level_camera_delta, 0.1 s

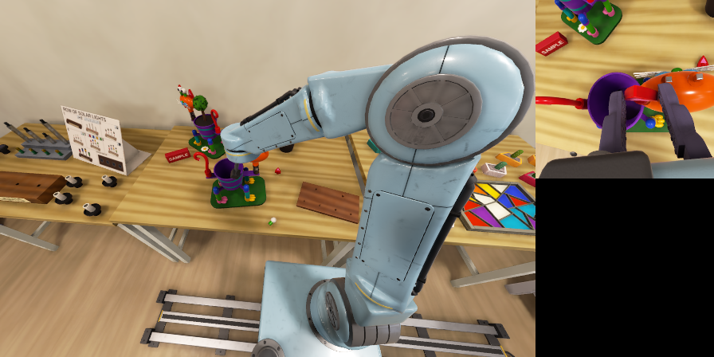R -99 392 467, -20 64 74, 98 9 19, 30. Base. Camera 694, 0 78 63, 100 0 0

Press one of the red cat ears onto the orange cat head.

R499505500501499500490
